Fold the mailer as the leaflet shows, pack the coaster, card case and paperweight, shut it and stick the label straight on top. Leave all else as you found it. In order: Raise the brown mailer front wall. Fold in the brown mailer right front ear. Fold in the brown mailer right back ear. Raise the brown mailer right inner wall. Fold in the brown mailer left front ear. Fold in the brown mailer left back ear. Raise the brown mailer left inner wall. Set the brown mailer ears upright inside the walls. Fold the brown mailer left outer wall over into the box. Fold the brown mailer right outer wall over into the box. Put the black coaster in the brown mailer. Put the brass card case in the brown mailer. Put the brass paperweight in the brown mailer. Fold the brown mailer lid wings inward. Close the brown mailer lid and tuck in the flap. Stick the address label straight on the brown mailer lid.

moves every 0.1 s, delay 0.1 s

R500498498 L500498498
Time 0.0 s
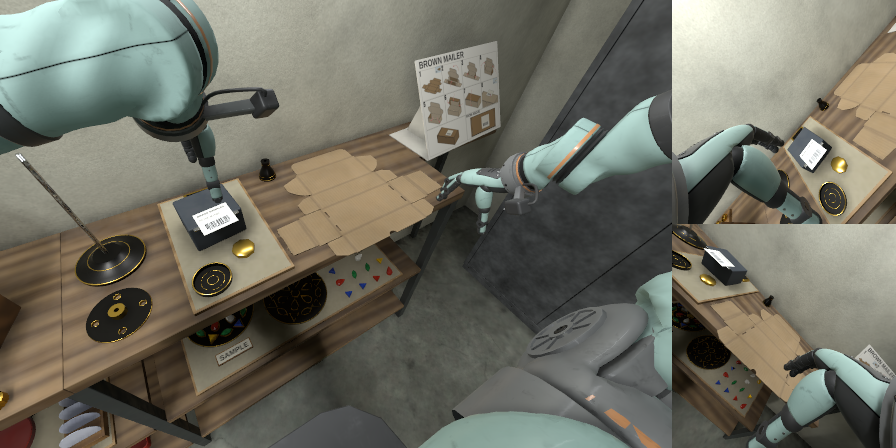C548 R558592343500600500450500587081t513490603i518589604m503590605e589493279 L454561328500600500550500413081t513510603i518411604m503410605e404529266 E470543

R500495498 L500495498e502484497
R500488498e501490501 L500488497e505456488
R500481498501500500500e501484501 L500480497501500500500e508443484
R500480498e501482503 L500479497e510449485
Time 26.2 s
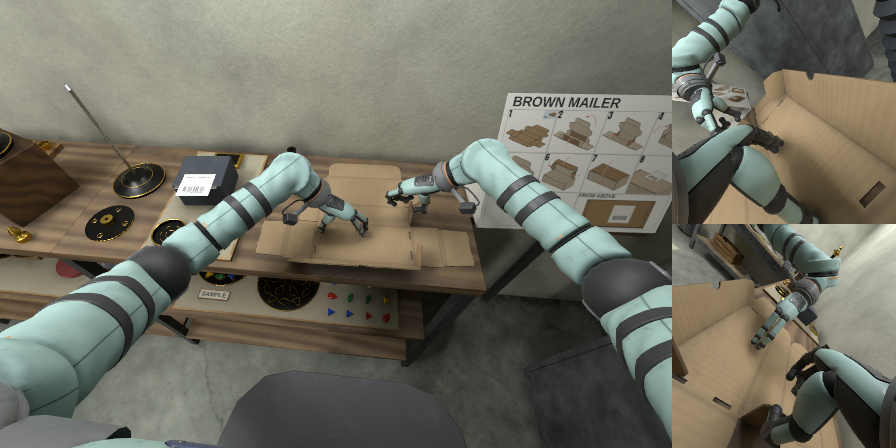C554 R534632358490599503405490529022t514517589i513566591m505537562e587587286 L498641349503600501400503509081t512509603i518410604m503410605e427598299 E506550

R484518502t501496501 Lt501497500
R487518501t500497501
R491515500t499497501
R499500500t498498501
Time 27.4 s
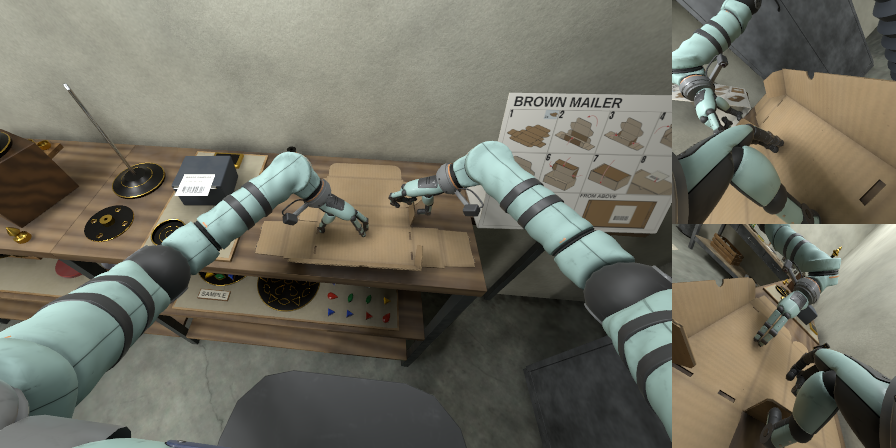C554 R537633358490599503405489529026t513513590i513566591m505537562e588587284 L498641348503600501400503509081t513509602i518410604m504410605e426598299 E506550

hold
hold
hold
R509490495500493499500
R519481489500486498500
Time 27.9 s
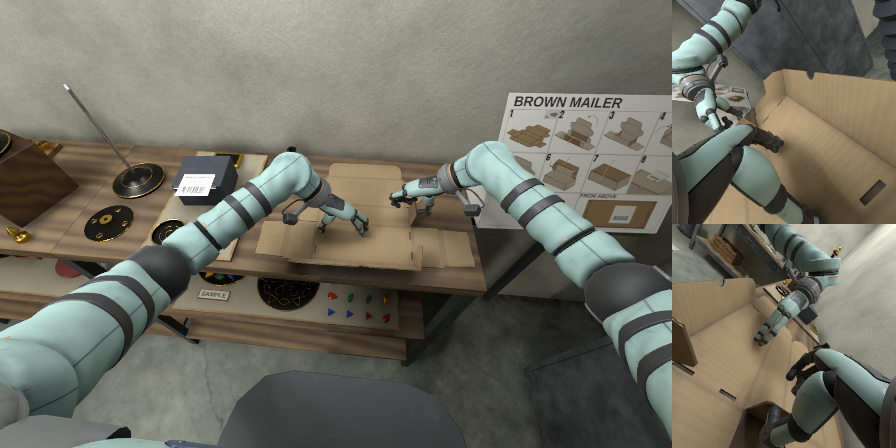C554 R537633357490599503405489529026t513513590i513566591m505537562e589587284 L498641348503600501400503509081t513509602i518410604m504410605e427598299 E506550

R527482483499486499500
R531488479499489499500
R535497476500493499500
R536506474
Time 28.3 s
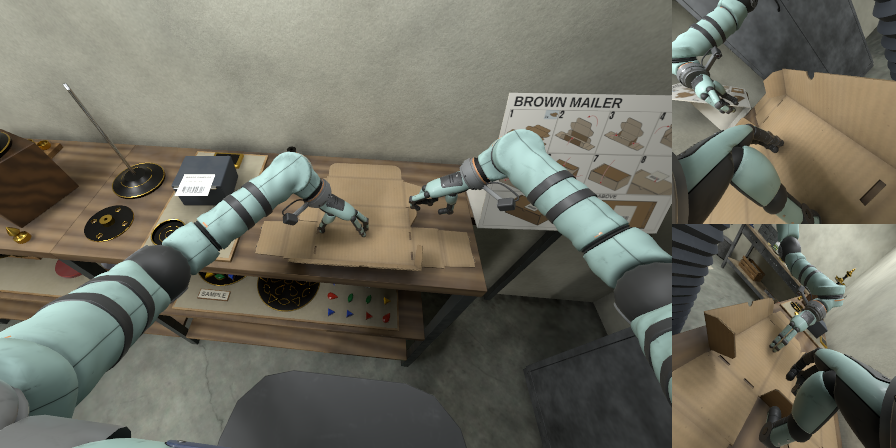C554 R548627350492600501401491511026t513513590i513566591m505537562e596584281 L498641348503600501400503509081t513509602i518410604m504410605e427598299 E506550

R532514476
R528521479499500500500
R524526482
R519528485
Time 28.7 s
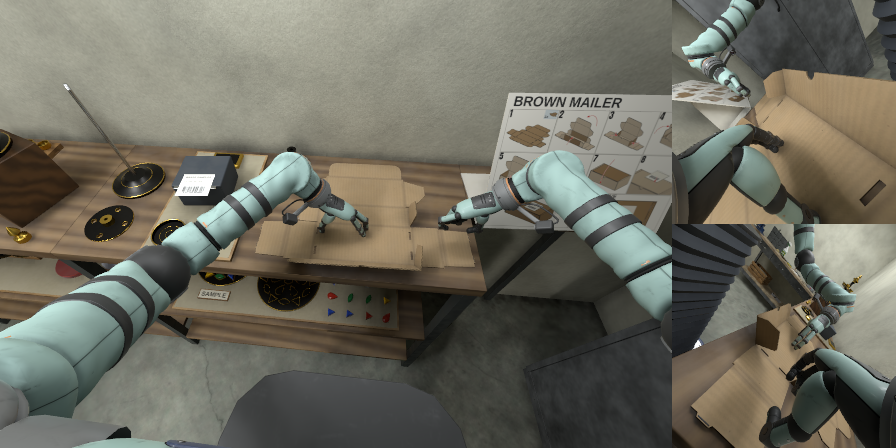C554 R563633340492600501401492508026t513513590i513566591m505537562e605586270 L498641348503600501400503509081t513509602i518410604m504410605e426598299 E506550

R511524492
R502518498
R495510501
R493503501 Lm502514503
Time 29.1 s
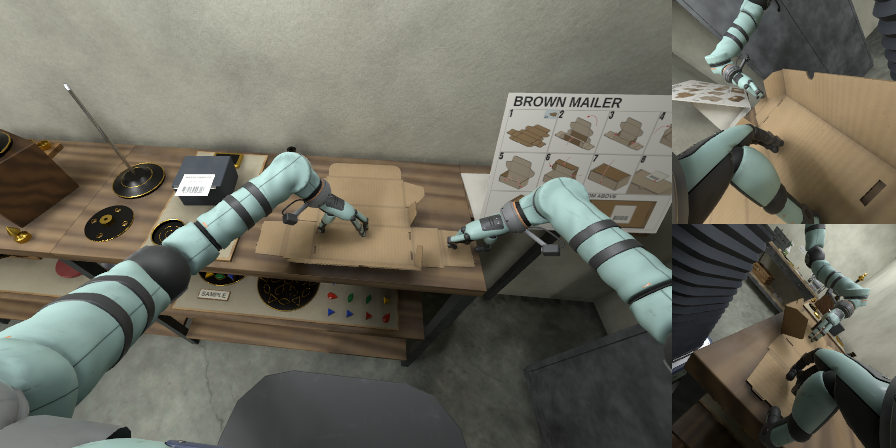C554 R568643336491600501401491508026t513513590i513566591m505537562e605590266 L498641349503600501400503509081t513509602i518410604m504410605e426598299 E506550

R493500501
R493499501
R493494501
R494489500
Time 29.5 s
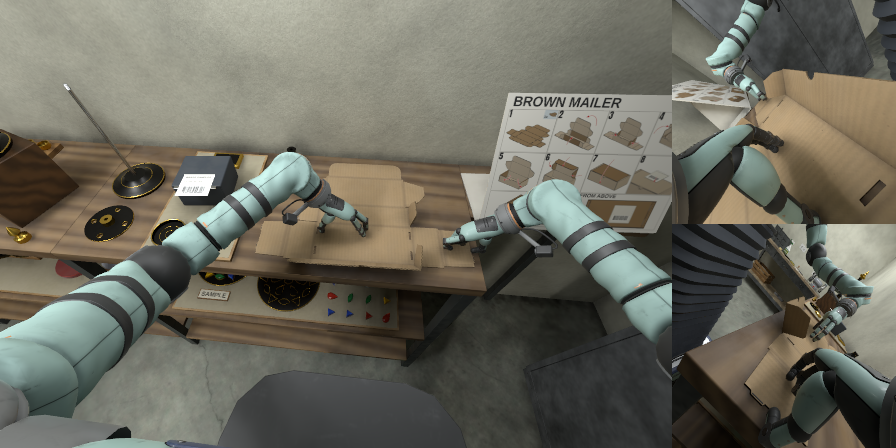C554 R566644336492600501401492509027t514512591i513566591m505537562e604591267 L498641349503600501400503509081t513509602i518410604m503410605e426598299 E506550

R492485501499500495500
R489484501499500489500t499503499 Lt501497501
R486484501499500487500t499504498e504484511
R484485501499500488500t499505498 Lm502512503
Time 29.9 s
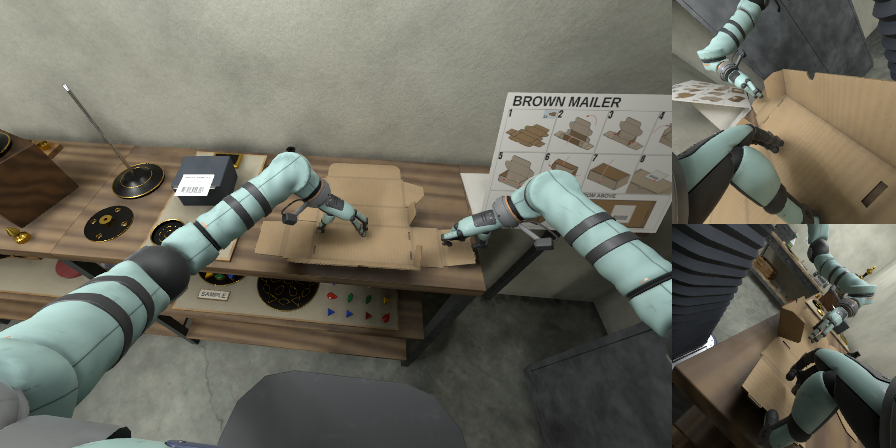C554 R564639336500600500400500509029t514510592i513566591m505537562e606588268 L498641349503600501400503509081t513509602i518410604m504411605e426598299 E506550

R482487502499500493500
R483489502t499507497
R493496500500500506500
R503503500501499514500t499507497 Lm502511502
